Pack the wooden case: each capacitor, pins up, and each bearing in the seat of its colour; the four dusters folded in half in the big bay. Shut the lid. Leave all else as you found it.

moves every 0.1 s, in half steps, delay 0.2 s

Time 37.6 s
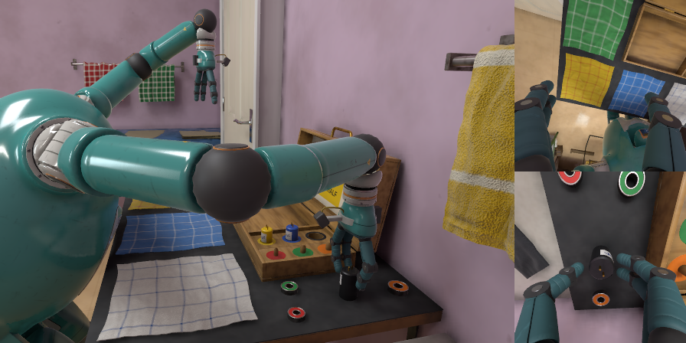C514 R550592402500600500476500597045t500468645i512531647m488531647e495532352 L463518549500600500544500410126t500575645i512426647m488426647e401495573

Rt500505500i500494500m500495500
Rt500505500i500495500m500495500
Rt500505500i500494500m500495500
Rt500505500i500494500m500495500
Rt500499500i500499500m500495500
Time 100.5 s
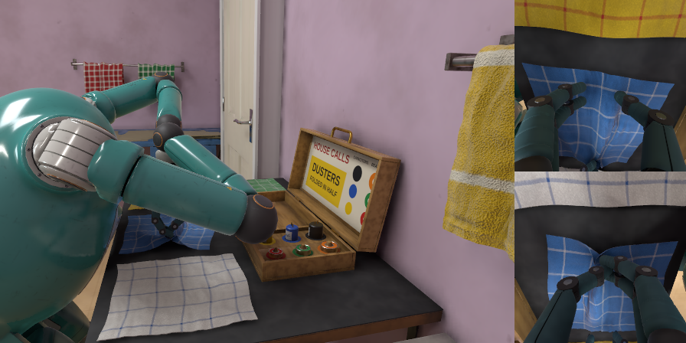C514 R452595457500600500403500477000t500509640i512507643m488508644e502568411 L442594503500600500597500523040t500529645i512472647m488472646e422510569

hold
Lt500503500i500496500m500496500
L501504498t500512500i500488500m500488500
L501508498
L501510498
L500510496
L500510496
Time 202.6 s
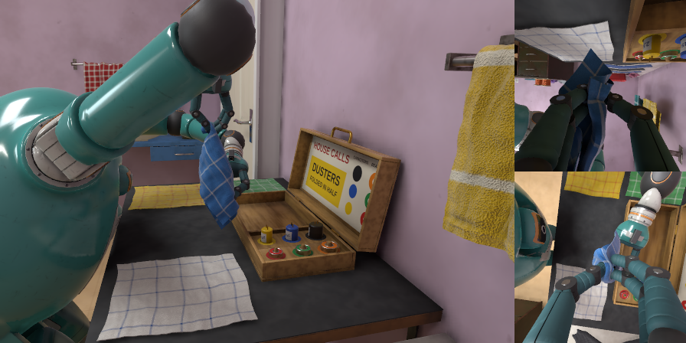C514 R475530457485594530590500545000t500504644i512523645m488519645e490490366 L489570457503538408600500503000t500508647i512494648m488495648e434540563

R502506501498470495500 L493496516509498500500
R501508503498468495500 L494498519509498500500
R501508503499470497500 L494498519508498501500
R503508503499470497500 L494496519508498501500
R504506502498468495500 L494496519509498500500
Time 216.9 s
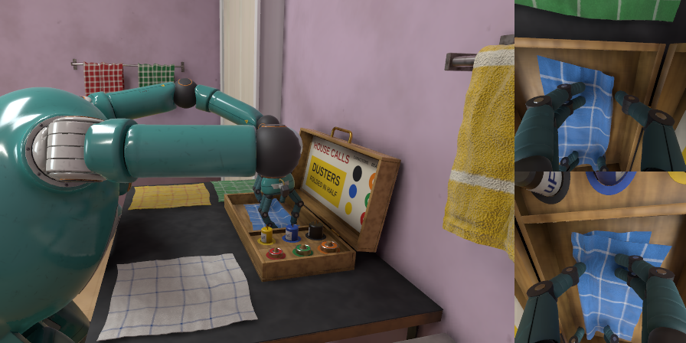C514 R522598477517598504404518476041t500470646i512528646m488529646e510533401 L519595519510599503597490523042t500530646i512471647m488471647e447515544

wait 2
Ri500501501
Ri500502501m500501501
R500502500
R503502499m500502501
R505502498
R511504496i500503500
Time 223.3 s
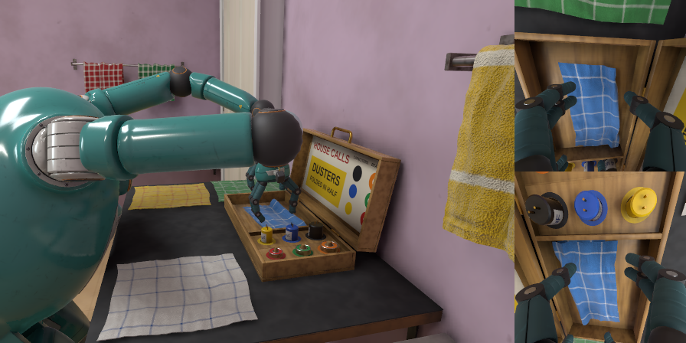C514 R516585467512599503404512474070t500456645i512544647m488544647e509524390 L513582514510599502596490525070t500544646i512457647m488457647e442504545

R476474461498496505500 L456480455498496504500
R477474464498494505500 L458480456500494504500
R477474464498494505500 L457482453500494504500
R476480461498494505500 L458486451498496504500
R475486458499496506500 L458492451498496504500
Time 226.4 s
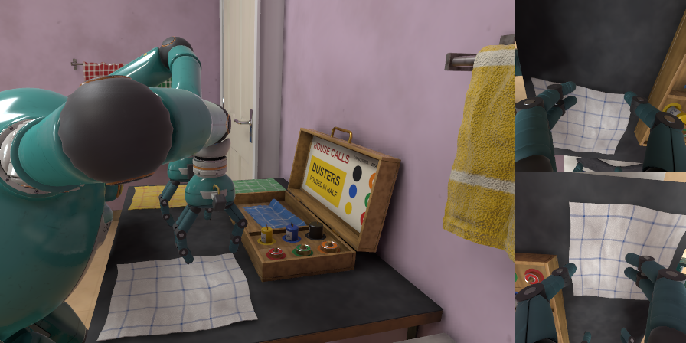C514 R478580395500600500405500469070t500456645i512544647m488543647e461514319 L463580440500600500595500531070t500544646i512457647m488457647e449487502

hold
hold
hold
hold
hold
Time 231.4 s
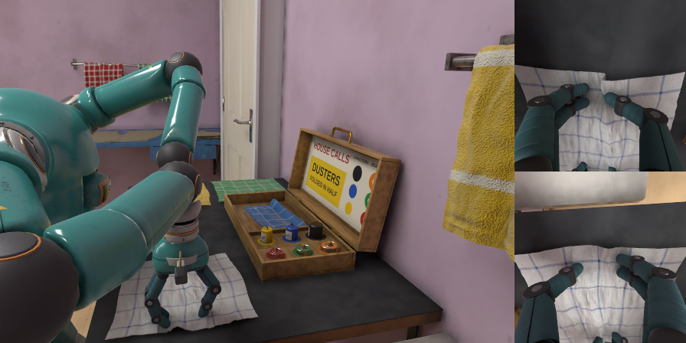C514 R472601383500600500403500476048t500466646i512531646m488532646e455543311 L462601429500600500597500524015t500512639i512480643m488480643e456498489

R500500500i500506501 L500500500i500500502
Ri500506501m500505501 Lt500500502i500501501m500501501
Lt500498500i500502500m500502500
Ri500503501 Li500502500m500502500
Ri500502501m500502500 Lt500497500i500503500m500503500
Lt500499500i500502500m500502500
Ri500501500m500501500 Lt500501501i500501501m500501501
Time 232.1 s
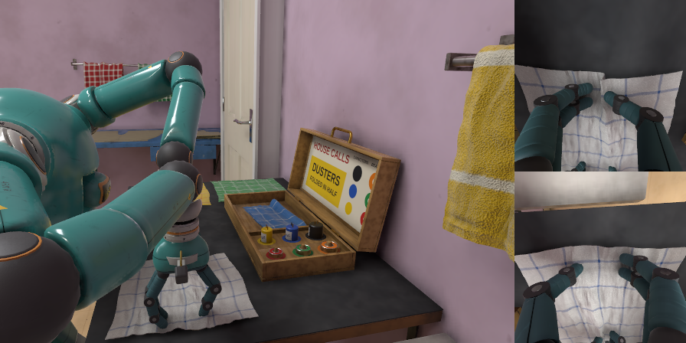C514 R472601383500600500403500476052t500466646i512535647m488535647e455543311 L461601429500600500597500523014t500513643i512482645m488482645e456498489

Rm500499500
Ri500501500m500498500 L500502500t500503501i500499501m500499501
Rm500497500 L500498500t500510502i500493501m500493501
Ri500501500 L498498500t500518502i500486501m500486501
Ri500499500m500497499 L498498500t500519501i500485501m500484501
Rm500497499 Lt500515500i500489500
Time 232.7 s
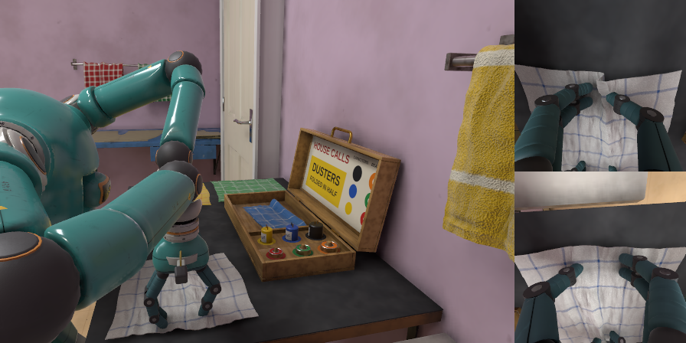C514 R472601383500600500403500476051t500466646i512535647m488535647e455543311 L461600429500600500597500524027t500521645i512477646m488477646e456498489

Rm500497499 Lt500509500m500494500
Rm500499500 Lt500503500
Rm500501501
Lt500499500
Ri500498500m500501500
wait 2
R500502500i500497500 L500502500
R500504500500500502500 L500504500
R502504500499500504500i500497499 L500504500
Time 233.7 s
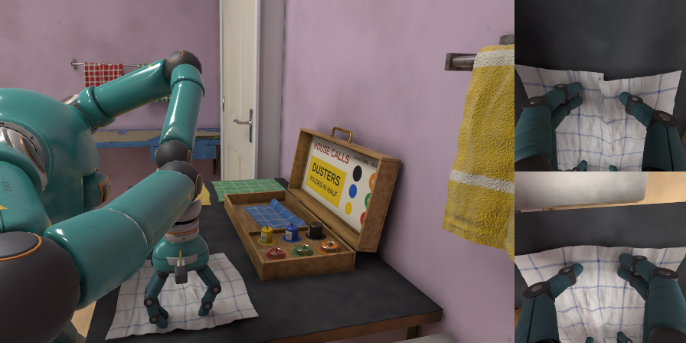C514 R472601383500600500403500477051t500466646i512534647m488533646e455543311 L461600429500600500597500523052t500535646i512466646m488466647e456498489

R502506500499500504500 L500506500
hold
Ri500500501
hold
Rt500498500i500501500
Ri500501500 Lt500490500i500509500m500509500
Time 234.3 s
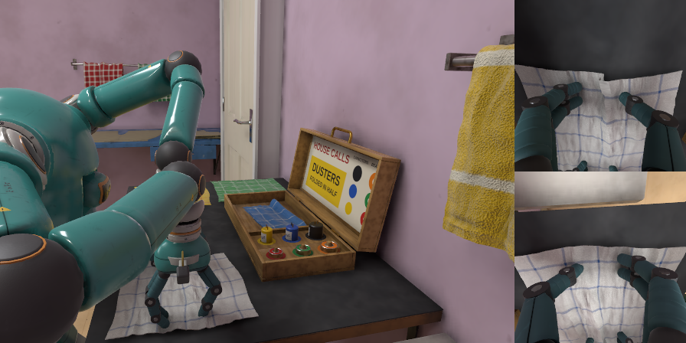C514 R472601383498600499403498477049t500467645i512532647m488533646e455544311 L461600429500600500597500523052t500535646i512466646m488466647e456498489

Lt500484500i500512501m500512501
Ri500502500
L504506501i500512500m500513500
Lm500512499
Rt500498501i500502501
Ri500502501
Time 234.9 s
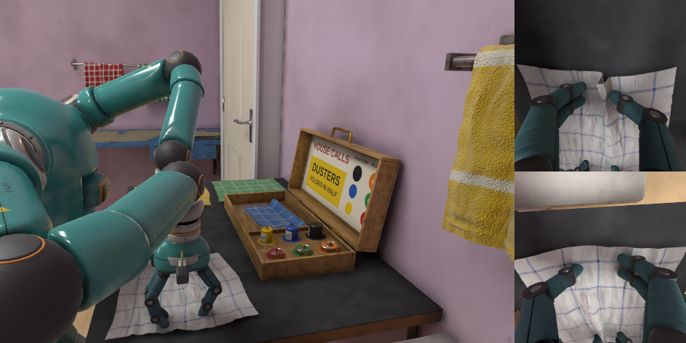C514 R472601383498600499403498477049t500466645i512532646m488533646e455544311 L460600429499600500597501523030t500520646i512476648m488470648e456498489

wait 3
Ri500503500
L506506501
hold
L506504501
Rt500497501
hold
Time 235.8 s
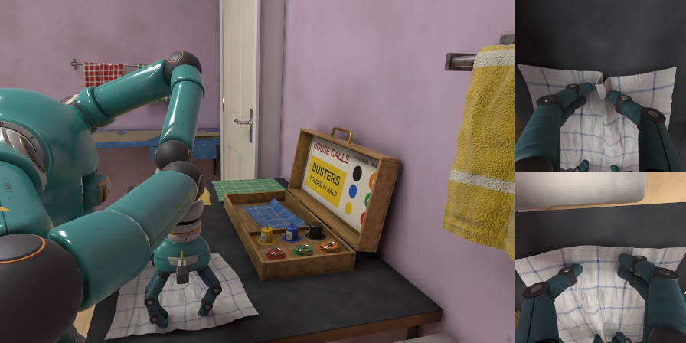C514 R472601383498600499403498477050t500466645i512534646m488533646e455544311 L460600429499600500597501523025t500520646i512482647m488474648e456498489

hold
Rt500503500i500488500m500488500
Rt500517499
Ri500487500m500488500
Rm500494500
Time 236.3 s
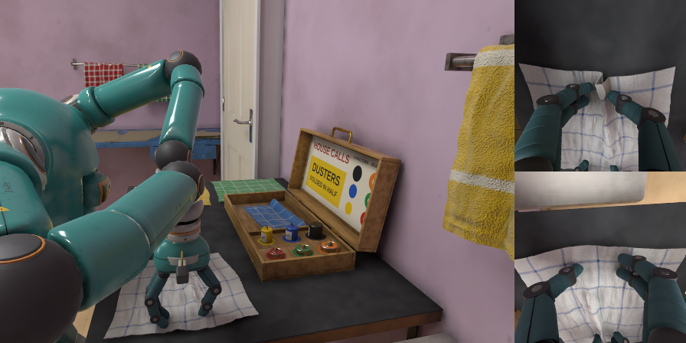C514 R472601383499600499403498477041t500469646i512529647m488525647e455544311 L461600429500600500597500523024t500520646i512482647m488476648e456498489

Rt500509499
Rt500507499
hold
hold
Rt500501500
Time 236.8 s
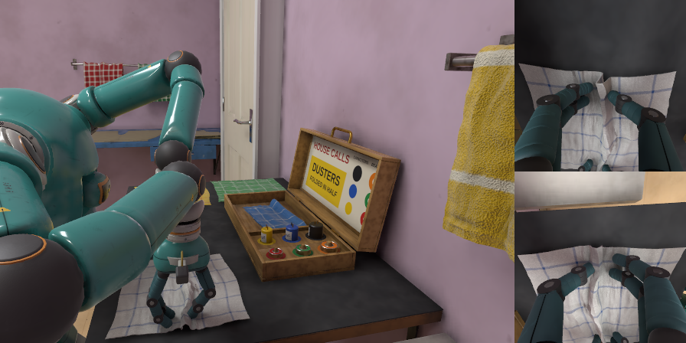C514 R471601383497600499403497477019t500486644i512525647m488520647e455544312 L461600429500600500597500523024t500520646i512482647m488477648e456498489

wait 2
R502502500502500502500 L504502501499500504500
R500500500501500504500 L502500500499500506500
L500498500499500504500
R500498500 L500500500500500502500
R500500500500500500500
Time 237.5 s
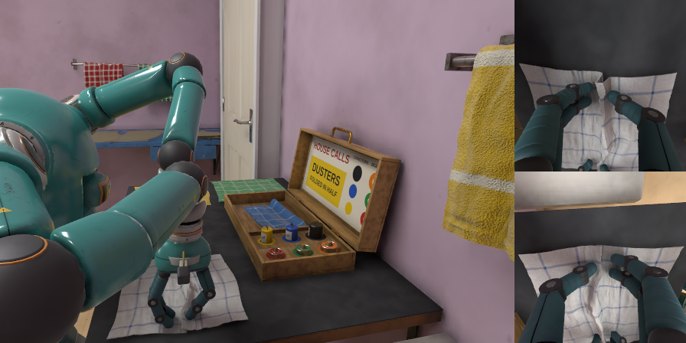C514 R472601383495600499403495477017t500487644i512522647m488520646e456544312 L461600429497600499597503523021t500519645i512482647m488481647e457499490

hold
Ri500499500
Ri500513500m500513500
hold
R500500500i500513500m500513500
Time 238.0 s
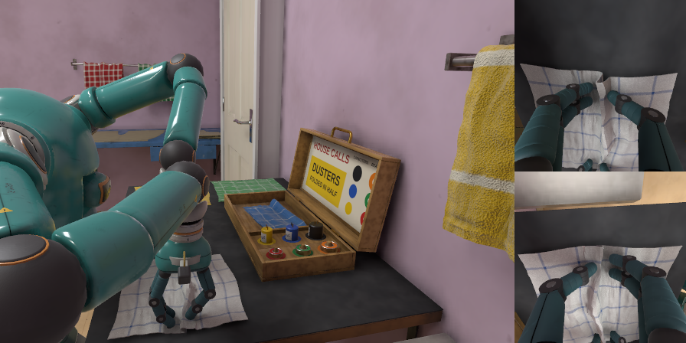C514 R472601383495600499403495477016t500487644i512520647m488520647e456544312 L461600429496600499597504523021t500519645i512482647m488481647e457499491

Ri500508500m500508500
hold
Ri500502500
hold
hold
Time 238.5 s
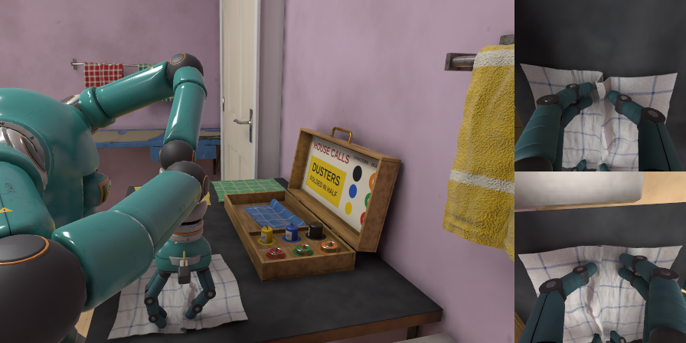C514 R472601383495600499403495477032t500487644i512536647m488536647e456544312 L461600429496600499597504523021t500519645i512482647m488481647e457499491

hold
hold
Li500488500m500488500
hold
Li500488500m500488500
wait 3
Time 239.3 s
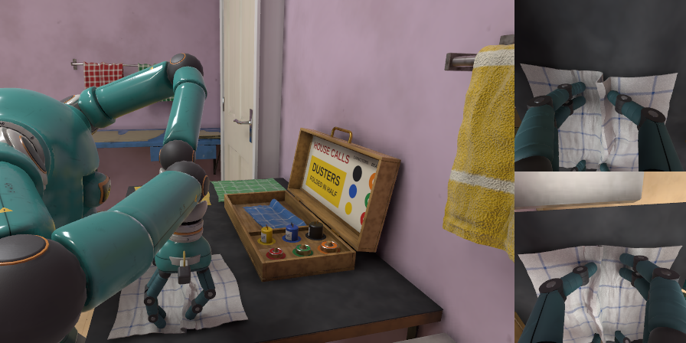C514 R472601383495600499403495477032t500487644i512536647m488536647e456544312 L461600429496600499597504523033t500519645i512469647m488469647e457499490

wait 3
R500502500501500496500 L500502500501500496500
R498504500501500494500 L498506500501500494500
R498504500501500496500
R500504500500500498500 L500504500500500498500
hold
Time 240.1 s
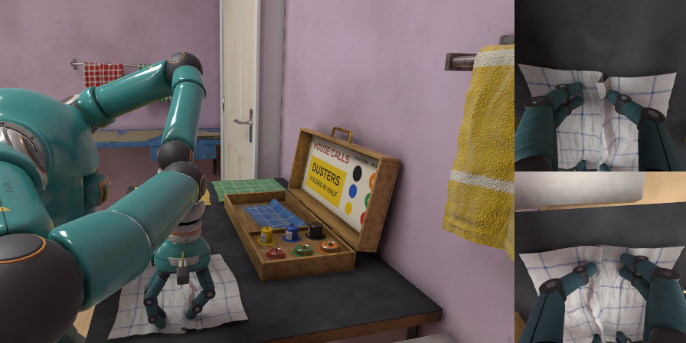C514 R471601383498600499403498477031t500487644i512535647m488535647e455544311 L461600429499600500597501523034t500519645i512468647m488468647e456498489

L500504500i500499500
Ri500491500m500491500
Ri500489501m500489501
Ri500489501m500488501
Ri500488500m500488500
Ri500487500m500486499
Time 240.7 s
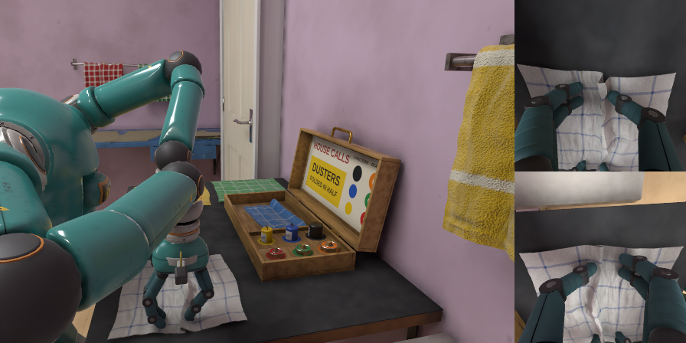C514 R471601383497600499403497476028t500487644i512533647m488532648e455544311 L461600429500600500597500523034t500519645i512468647m488468647e456498489

Ri500486499m500485499
Ri500486499m500486498
Ri500485498
Ri500485498
Ri500485498
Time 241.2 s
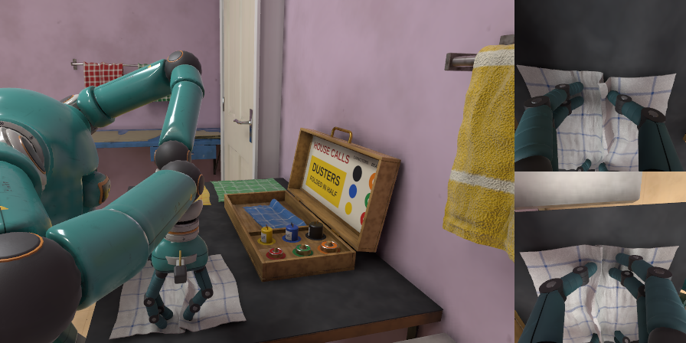C514 R471601383497600499403496477020t500487644i512530649m488517647e455544311 L461600429500600500597500523034t500519645i512468647m488468647e456498489

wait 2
Li500511501m500511501
hold
Li500512500m500512500
Li500513499m500514499
Li500512498m500514498
Li500508499m500515498
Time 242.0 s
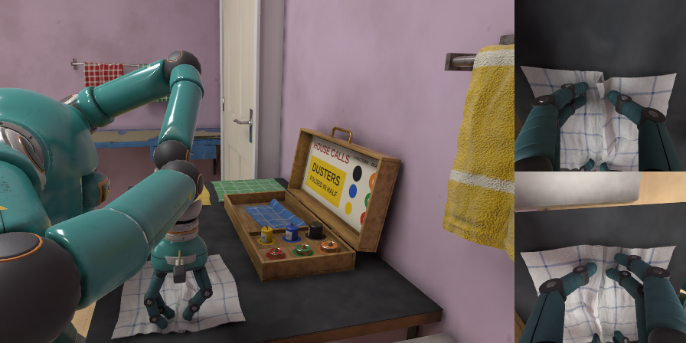C514 R470601383497600499403497477018t500487644i512528649m488516647e455544311 L460600428499600499597501523027t500520646i512479648m488472648e456498489

hold
hold
hold
hold
R508502502
R508498502503500495500 L510504502
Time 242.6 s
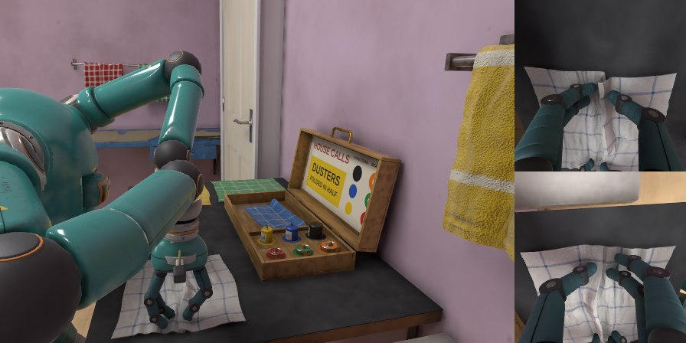C514 R470601383497600499403497477018t500487644i512528649m488516647e455544311 L460600428499600499597501523020t500520646i512487647m488478648e456498489

R504494501
R500490500501500496500 L505502503
hold
hold
hold
